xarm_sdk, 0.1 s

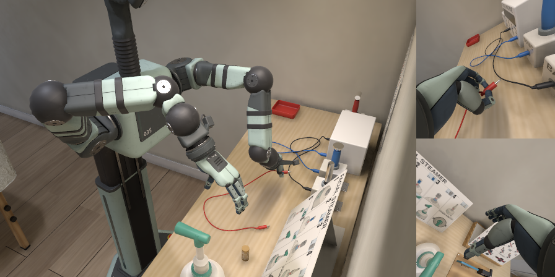R 534 -183 450, -1 0 -100, 100 0 -1, 81, tips 13 -10 103, 18 89 104, 3 90 105, -11 90 102. L 446 315 84, 27 17 -95, 54 -84 0, 1, tips 14 -29 90, 16 -47 92, 5 -38 53, -9 -36 47. Base. Camera 878 -671 1073, -49 62 -61, 80 59 -4
right.set_servo_cartesian([533.7, -183.3, 449.7, -179.7, 0.2, 90.1])
right.set_gripper_position(850)
right.move_thumb(12.5, -10.3, 103.3)
right.move_index(17.7, 89.0, 104.3)
right.move_middle(3.3, 89.6, 105.3)
right.move_ring(-10.5, 89.9, 102.2)
left.set_servo_cartesian([446.1, 315.2, 83.6, -179.9, -18.8, 32.3])
left.set_gripper_position(10)
left.move_thumb(14.1, -28.9, 90.2)
left.move_index(15.7, -47.1, 92.0)
left.move_middle(5.3, -37.7, 52.7)
left.move_ring(-8.9, -36.1, 47.1)
base.move(0.0, 0.0, 0.0)

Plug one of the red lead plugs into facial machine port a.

right.set_servo_cartesian([530.6, -186.0, 451.1, -179.8, 0.0, 90.0])
left.set_servo_cartesian([444.2, 313.1, 85.6, -179.8, -19.0, 32.2])
left.set_gripper_position(0)
left.move_thumb(17.6, -50.1, 75.4)
left.move_index(20.5, -26.1, 74.0)
left.move_middle(5.3, -37.7, 52.6)
left.move_ring(-8.9, -36.2, 47.1)
base.move(12.5, 47.0, 4.4)
